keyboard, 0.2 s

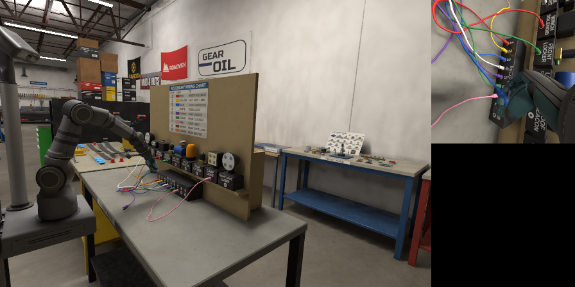R -318 356 1197, 43 86 -29, 12 26 96, 3, tips 15 28 90, 15 49 92, 6 38 52. Base. Camera 1383, 1 15 99, 100 -4 0

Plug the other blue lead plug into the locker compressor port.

> r9 w20 i4 q10 j2 x3
